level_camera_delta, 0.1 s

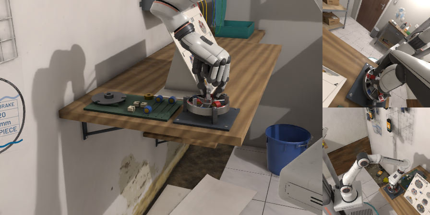R 150 402 1130, 1 100 0, 93 -1 -36, 4, tips 21 48 176, 23 82 178, 10 64 89, -15 60 79, -31 60 72. Base. Camera 473, 0 37 93, 100 1 0

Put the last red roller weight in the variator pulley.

R500500500500500500496t500501500i500499500m500500500r500500500l501500500
